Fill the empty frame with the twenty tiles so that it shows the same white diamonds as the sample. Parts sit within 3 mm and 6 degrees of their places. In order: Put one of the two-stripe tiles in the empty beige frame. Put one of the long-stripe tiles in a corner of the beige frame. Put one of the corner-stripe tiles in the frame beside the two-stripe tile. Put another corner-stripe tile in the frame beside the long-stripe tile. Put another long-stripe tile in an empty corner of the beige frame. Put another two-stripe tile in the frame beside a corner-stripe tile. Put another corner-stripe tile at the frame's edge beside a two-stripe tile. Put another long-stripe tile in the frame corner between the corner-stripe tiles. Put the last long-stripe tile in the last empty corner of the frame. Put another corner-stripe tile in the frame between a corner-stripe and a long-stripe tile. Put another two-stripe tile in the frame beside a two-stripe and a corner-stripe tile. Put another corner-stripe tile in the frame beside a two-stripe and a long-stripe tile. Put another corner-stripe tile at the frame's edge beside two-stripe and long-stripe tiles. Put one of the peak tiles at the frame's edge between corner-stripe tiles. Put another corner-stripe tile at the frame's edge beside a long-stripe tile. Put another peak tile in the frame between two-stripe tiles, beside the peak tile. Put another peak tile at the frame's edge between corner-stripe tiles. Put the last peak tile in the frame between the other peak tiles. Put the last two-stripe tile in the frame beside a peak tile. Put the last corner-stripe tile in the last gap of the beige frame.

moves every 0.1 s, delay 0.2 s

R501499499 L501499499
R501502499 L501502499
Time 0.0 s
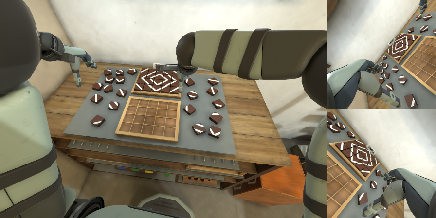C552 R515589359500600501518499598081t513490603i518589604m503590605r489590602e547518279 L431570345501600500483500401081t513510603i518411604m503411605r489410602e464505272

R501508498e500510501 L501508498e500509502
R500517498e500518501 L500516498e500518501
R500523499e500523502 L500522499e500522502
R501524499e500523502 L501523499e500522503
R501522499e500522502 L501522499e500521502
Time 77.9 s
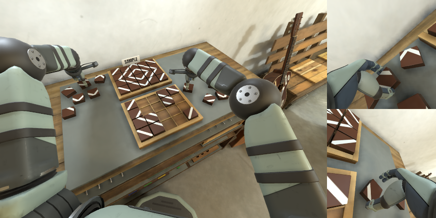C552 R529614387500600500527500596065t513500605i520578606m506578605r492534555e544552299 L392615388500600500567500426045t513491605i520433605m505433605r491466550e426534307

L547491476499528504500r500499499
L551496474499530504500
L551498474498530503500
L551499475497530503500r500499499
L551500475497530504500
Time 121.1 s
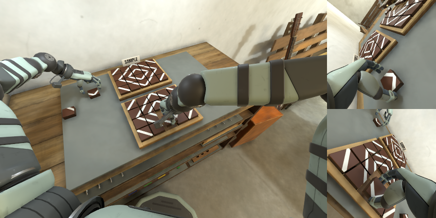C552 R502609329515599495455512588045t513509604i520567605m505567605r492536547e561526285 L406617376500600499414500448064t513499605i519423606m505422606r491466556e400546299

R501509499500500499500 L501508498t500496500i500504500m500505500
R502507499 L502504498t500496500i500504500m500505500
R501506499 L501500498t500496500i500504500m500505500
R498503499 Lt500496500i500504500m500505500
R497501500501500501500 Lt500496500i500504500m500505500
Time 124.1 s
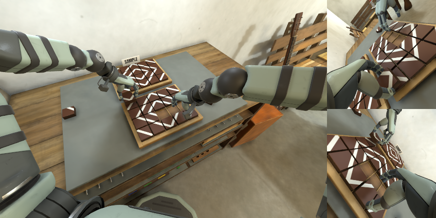C552 R517608340501600499441501581066t513500604i520578605m505578606r492533555e582533282 L461608355493599488413488452045t514491605i520433605m505434605r491464547e421520293

R548500532500487500500 L554499478497501501500t500483497r500499500
R546500531501487500500 L547500481497501501500e525500506
R542502529501488501500 L538500485498501501500
R537506526500490500500 L528500489498501500500
R527510519500492500500 L517500492
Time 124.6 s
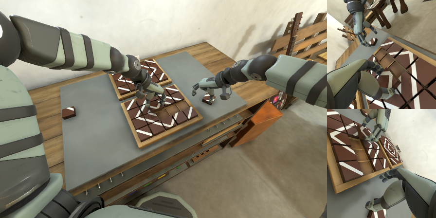C552 R544609359499600500421500562066t513500604i520578605m505578606r492534555e589542282 L491608343489598482412482455045t513491604i520433605m505433605r491464547e439516294

R517511512501495500500 L508500495
R508510505501497500500 L503500497
R503507501 L500499499500500500500
L499499499
hold
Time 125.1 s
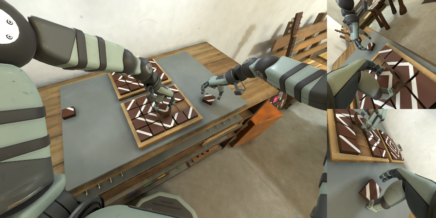C552 R553614365499600500416500554066t513500604i520578605m505578606r492534555e587547286 L496609340489598481412481456045t513491604i520433605m505433605r491464547e442516294

hold
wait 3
R498499499 L498500500
hold
hold
L499499499t499483498
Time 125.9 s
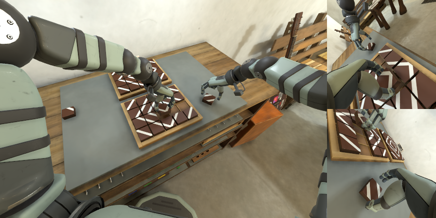C552 R553614366499600500416500554066t513500604i520578605m505578606r492534555e587547287 L496609341489598481412481456045t513491604i520433605m505433605r491464547e442516295

hold
hold
hold
hold
hold
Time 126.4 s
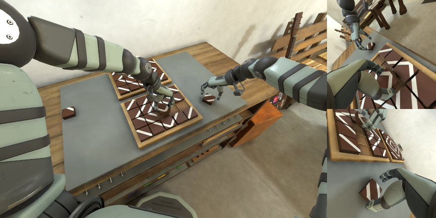C552 R553614366499600500416500554066t513500604i520578605m505578606r492534555e587547287 L496609341489598481412481456045t512491604i520433605m505433605r491464547e441516295

R500505498500501499500t500503500i500497500m500497500 L501504499501501500500
R499510498t500505500i500495500m500496500 L502509499501502500500
R499511498500501500500t500505500i500495500m500496500 L501511498
R500509499t500505500i500495500m500495500 L500510498t502483498
Rt500505500i500495500m500495500 L499508498
Rt500505500i500495500m500495500 L499506499
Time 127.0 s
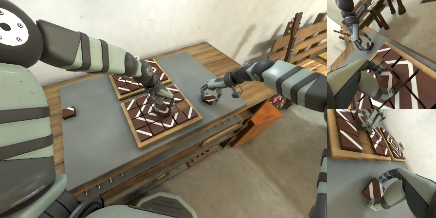C552 R553618366500600500417500556057t513505604i520573605m505574606r492534555e587549287 L496612341488598482411482457045t512491604i520433605m505433605r491464547e443518296

R499499499t500505500i500495500m500495500 L500503501
Rt499500500i500498500m500495499 L501501503501500501500
Rt500501500m500499499 L502502501504500502500
Rt500508500i500497500m500498499r500500499 L502502499507501503500
Rt501515499i500495500m500495499r500500497 L501502498507501503500
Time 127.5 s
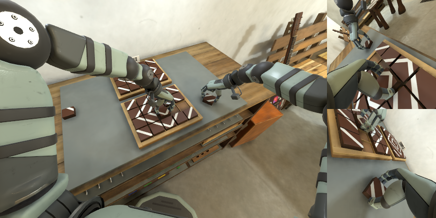C552 R553619366500600500417500556048t513508604i520568605m505568606r492534555e588550287 L496615341488598482412481457045t513491604i520433605m505434605r491464547e444519298

Rt501518498i499493499m500493499 L501502498506501503500
Rt501516498i499492499m500492499
Rt501516498i499491499m500491499r500500498
Rm500491498r500500498
Rr500500498
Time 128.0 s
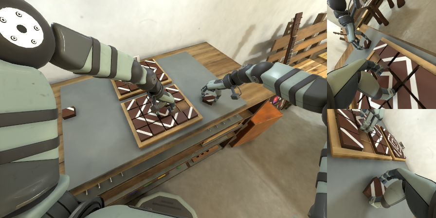C552 R553619366500600500417500556045t513510605i520568605m505568605r492534553e587550288 L497616341483598492412481457045t513492604i520434605m505435605r491464547e448517296

Lt500486499i500504500m500505499
Rr500500498 L500500500501500500500t500495500i500501500m500502500
R500499499 Lt500501500i500499500m500499500
R500495499 L500500499
R499490498r500501499 L500499499i500499500m500499500
R496484497500498500500 L500498499t499500500i500498500m500498500
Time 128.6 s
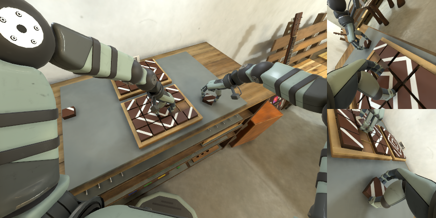C552 R553619366500600500417500556045t513510605i520568605m505568605r492534549e587549287 L497616341483598493412481457049t513495604i520434605m505434605r491464547e448517295

R491481495500494501500 L500496499t500502500i500497500m500497500
R482480492501487502500r500501499 L500493499t500505500i500492500m500492500r500501502
R472481487501480504500 L498489499t500507500i500490500m500490500r500502505
R461486482502473506500 L493486499500502500500t500504500r500502505
R454493479502469507500 L485485499500506499500t500501500r500501505
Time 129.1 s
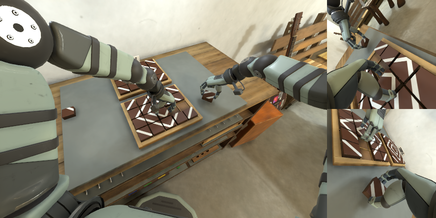C552 R547610363498600500410498543045t513510605i520568605m505568605r492535548e585545287 L497614341483598493412481457058t513498604i520428605m505428605r491464548e447515294

R451498478503467507500 L471488500499511498500t500498500r500501504
R452498479504467507500 L458492501498516497500m500499500
R455499479505469506500 L447496501497520496500r500500502
R461499481505473506500 L440498501497524496500
R470499485504479505500 L437499501497526496500
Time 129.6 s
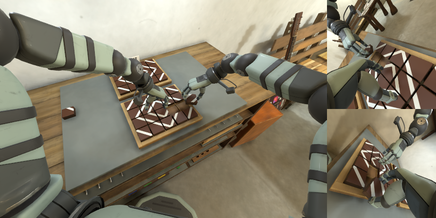C552 R525607354486599501401486492045t513510605i520568605m505568605r492535547e578546291 L486608341484599494406483471066t513500604i520422605m505422605r492466554e437514292

R478499489503485504500 L437499501498526496500
R487499493502490502500 L437500501498526497500
R493499495501494501500 L437500500498526497500
L438499500499526497500
L438499500499526497500
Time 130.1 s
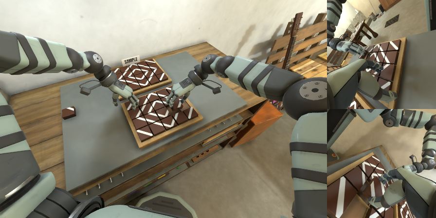C552 R510607347479598501412482456045t513510605i520568605m505568605r492535547e570548295 L452608343490599496402491518065t513500604i520422605m505422605r491466555e420520293

L438499500499526497500
L438499500499526497500
L438499500500526497500
L439500500500525497500
L444503500500523498500
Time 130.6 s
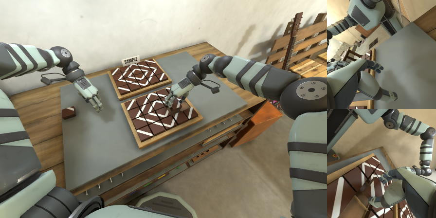C552 R509607346478598501413481454045t513510605i520568605m505568605r492535547e569548295 L418608343496600498422498562065t513500604i520422605m505422605r491466555e411531297

L452507500500521498500e491532512
L465512500501516499500e495527510
L479515500501510500500
L490513499
L498509499
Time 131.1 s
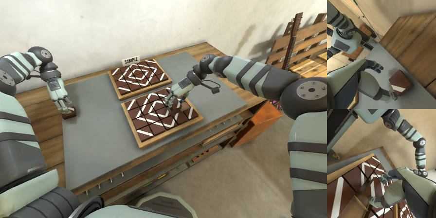C552 R509607346478598501413481454045t513510605i520568605m505568605r492535547e569548295 L390612344501600499453501588065t513500604i520422605m505422605r491466555e405547302

hold
L502500498500501500500
hold
hold
Ri500492499m500493499r499501499
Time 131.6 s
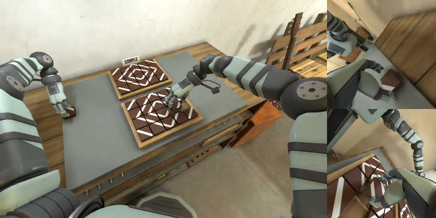C552 R509607346478598501413481454045t513510605i520568605m505568605r492535547e569548295 L387616344501600499457501590065t513500604i520422605m505422605r491466555e404551304

hold
L502499498
R502500498 L503498498
hold
R501499499501500500500
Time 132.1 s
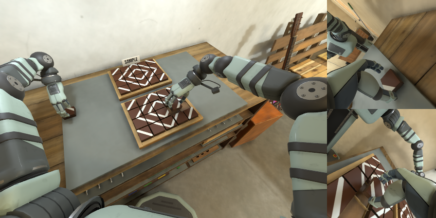C552 R509607346478598501413481454045t513510605i520568605m505568605r491536546e569548295 L387616344501600499457501590065t513500604i520422605m505422605r491466555e404551304

hold
hold
hold
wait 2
R501504498499501501500 L500505496501500500500t500496500i500504500m500504500
R501509498499502501500 L500510496t500494500i500506500m500505500
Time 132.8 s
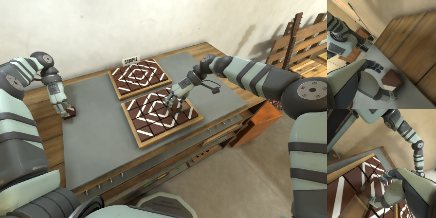C552 R510607347479598502413482454045t513510605i520568605m505568605r491536546e569548295 L388616344501600499457501590065t513500604i520422605m505422605r491466555e404550304

R500511498 L500511497501501501500i500506500m500505500
R499510498 L500508498t500495500i500506500m500505500
R500508498 L501504498t500495500i500506500m500505500
R501505498 Lt500495500i500505500m500505500
R503503498 Lt500495500i500505500m500505500
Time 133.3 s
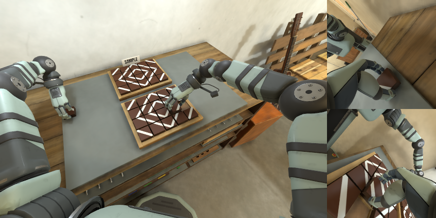C552 R509612346478597501412481456045t513510605i520568605m505568605r491536546e570550296 L387621344500600501458499591053t513494604i520429605m505428605r491466555e404552304

R504502498499500500500 Lt500501500i500499500m500505500
R503501499497500499500 Lt500496500i500501500m500501500
R501502500494499497500 Lt500489499i500504500m500503499r500500498
R501502501493499496500 Lt501482498i499508499m500505498
R501502500494500497500 Lt501483498m500507498r500500497
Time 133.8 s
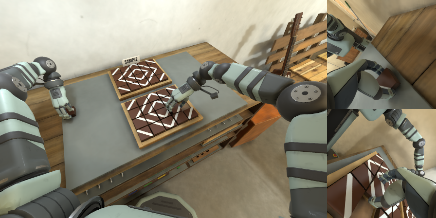C552 R510614346478598499412480456045t513510605i520568605m505568605r491536546e569551296 L387621344500600501458499591048t513493604i520432605m505433605r491466555e404552305

R501501499497500498500 Lt501483498i499510499m500509498
Lr500500498
Lr500500498
Li500509499r500500498
Rt501512498i499493499m500494499 L501498498
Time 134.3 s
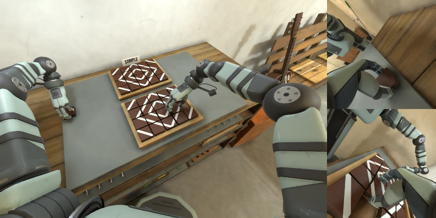C552 R510615347483598491412481457045t513511605i520568605m505568606r491536546e565554298 L387621344500600501458499591045t513490604i520433605m506433605r491466552e405552305

Rt500504500i500498500m500498500 L501494498r500499498
R502500499499500500500t500499500i500501500m500501500 L502490498
L504484499500499500500
R501499498t500499500 L509479499500497500500m499508499r500499498
R501498498t500499500i500501500m500500499 L520477499499493501500
R501496498t500496500i500502500m500502500 L533477500498489501500
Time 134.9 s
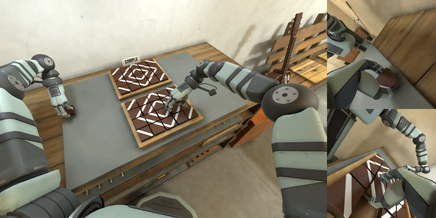C552 R510615347483598490412480457048t512510605i520570605m505571606r491536546e564555298 L388617344500600501457499590045t513490604i520433605m506433605r491465549e405550304

R501493499t500493500i500506500m500507500r500499502 L548483502498484501500
R502489499t500492500i500507500m500508500r501498505 L557491503498481502500
R506487497500502499500m500505500r501498506 L561497503498479502500
R513487495500504498500r500498505 L562499503498479502500
R524488493501508497500r500499504 L562499503499479502500
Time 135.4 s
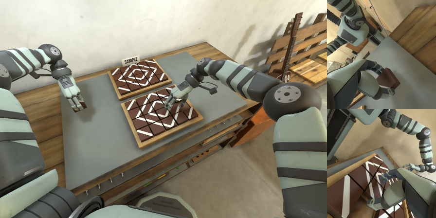C552 R510612347483598490412480457061t512503605i520576605m505576605r491535549e564553298 L407608345498600497437501578045t513490604i520433605m505433605r491464547e409538301

R534490492501512496500 L562499503499479502500
R544492490500516495500e536484480 L563499503499479502500
R550493488501518494500e539485475 L562499503499479503500
R553493487501519493500r500500501 L562499503499479503500
R553494487501519494500 L561499503499478503500
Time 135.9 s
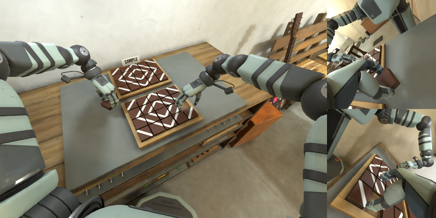C552 R525607344488599493404486474066t512500605i520578605m505578605r492533555e578544290 L440608347495600493412499547045t513490604i520433605m505433605r491464547e416530300

R548494489502517494500 L561499503499478503500
R542495490502515495500 L561499503499479503500e521499507
R534496492501512496500 L561499504500479504500t502483498i499509499e525500508
R525497494501509497500 L561500504500479504500
R515498496501506498500 L561500504500479504500
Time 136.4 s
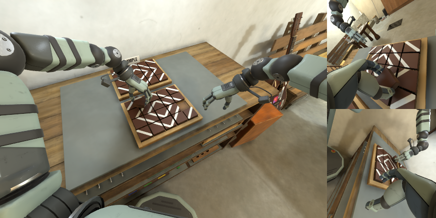C552 R551604338497600499400497507066t512500605i520578605m505578605r492533556e595536274 L474608350492599487401493509045t513490604i520433605m505433605r491464547e426527302

R508498497501503499500 L560499503500480504500
R503499498500501499500 L556499503500481504500
L549500502500483503500
L538500502500486502500
L527500501500490502500
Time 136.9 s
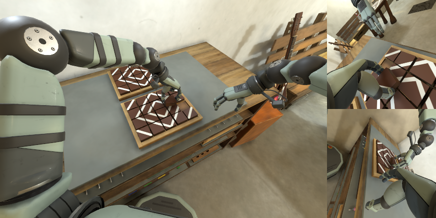C552 R559603336500600500401500517066t512500605i520578605m505578605r492533556e599535268 L506608352489598483405484471045t513491604i520433605m505433605r491464547e445527305

L516500500500494501500
L509500499501497500500
hold
L500499499
L499499500500500500500
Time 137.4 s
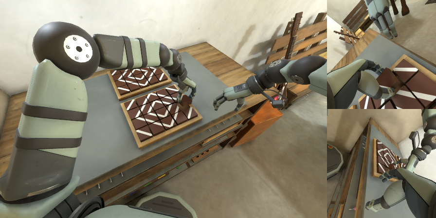C552 R559603336500600500401500517066t512500605i520578605m505578605r492533556e598535268 L520609353489598481412481456045t513491604i520433605m505433605r491464547e456529305

hold
hold
L498499499
R499499499
L497499499
R498499500 L496499499
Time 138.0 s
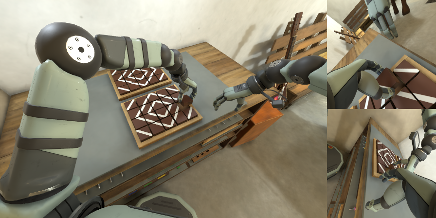C552 R559603336500600500401500517066t512500605i520578605m505578605r492533556e599535268 L520609353489598481412481456045t513491604i520433605m505433605r491464547e457529305

L496499500
R498499499
hold
hold
hold
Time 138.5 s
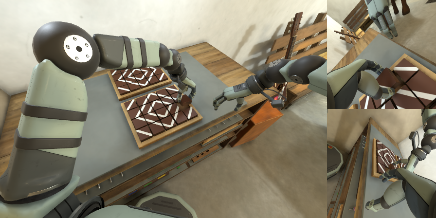C552 R559603337500600500401500517066t512500605i520578605m505578605r492533556e598535269 L519609354489598481412481456045t513491604i520433605m505433605r491464547e456529305

hold
Lt500482498i499509499m500508498
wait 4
L500500499
hold
hold
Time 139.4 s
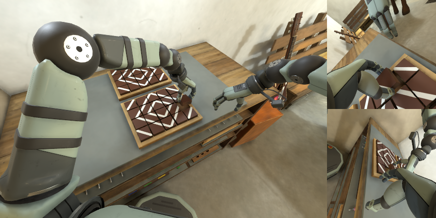C552 R559603337500600500401500517066t512500605i520578605m505578605r492533556e598535269 L519609354489598481412481456045t513490605i520433605m505433605r491464547e456529305

hold
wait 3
L500504498500499501500
L500509498499499502500
R499499499 L500511497
L499509498
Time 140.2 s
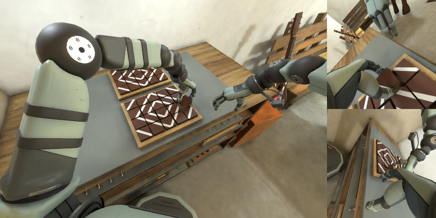C552 R559603337500600500401500517066t512500605i520578605m505578605r492533556e599535269 L520610353488597481413480455045t513490605i520433605m505433605r491464547e457529305

L498507498
L499505499
L500503501
L500502503501500501500
L500502501504501502500
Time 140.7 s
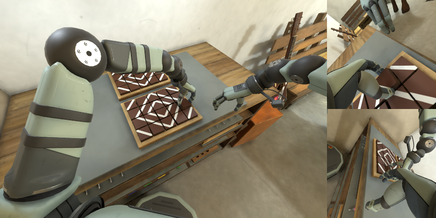C552 R559603337500600500401500517066t512500605i520578605m505578605r492533556e598535269 L520615353487597480413479455045t513490605i520433605m505433605r491464547e458531306

L501502498506501503500
L500502498507500503500
L500502498506500503500
hold
hold
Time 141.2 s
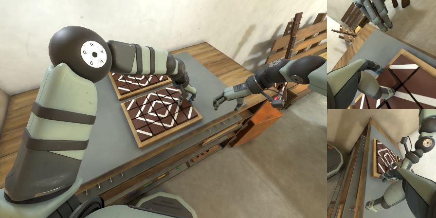C552 R559603337500600500401500517066t512500605i520578605m505578605r492533556e599535269 L521616354483598488414479454045t513491605i520434605m505433605r491464547e461530305

hold
L499500500501501500500t501486498i499506499m500505499
Lt500495500i500502500m500502500
L500499499501500500500t499500500i500499500m500499500
Lt499500500
L499498499t499500500i500499500m500499500
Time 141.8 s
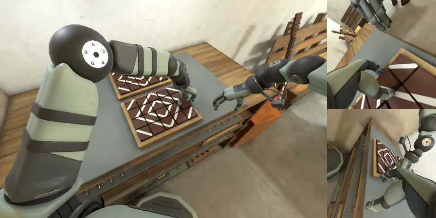C552 R559603337500600500401500517066t512500605i520578605m505578605r492533556e598535269 L521616354481598491413479455046t513492605i520434605m506433605r491464547e462529304

L499497499t501500500i500498500m500499500
L499493499t500502500i500497500m500497500
L498488499t500506500i500492500m500493500r500501502
L494485501t500507500i500491500m500491500r500501504
L487484504501499499500t500504500i500493500m500493500r500501504
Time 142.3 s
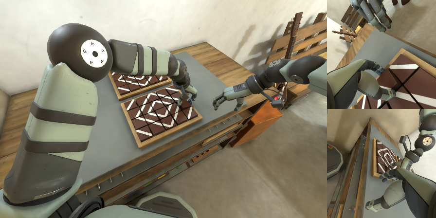C552 R559603337500600500401500517066t512500605i520578605m505578605r492533556e598535269 L521615353481598491414479454051t512494605i520431605m506431605r491464547e462528303

L476484509501499498500r500501505
L465485514501499498500r500501504
L454487519502498497500r500500503
L447489522502497496500r500500502
L444490523502497496500
